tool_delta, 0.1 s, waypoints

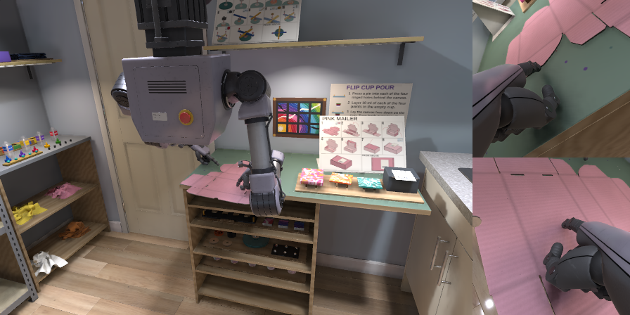R 21 618 1154, -10 96 -27, -28 23 93, 3, tips 32 76 90, 30 143 97, 5 44 75, -11 40 66, -27 37 61. L -215 633 1552, 2 100 7, -97 0 25, 0, tips 33 -78 95, 30 -142 98, 5 -44 74, -11 -40 66, -27 -37 60. Base. Camera 1448, -1 36 93, 100 4 0

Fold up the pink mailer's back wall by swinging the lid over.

R497499519500500500500t500500500i500500501m500500500r500500500l500500501 L500500500500500500501t500500501i500499499m500500500r500500499l499500500 B500500500
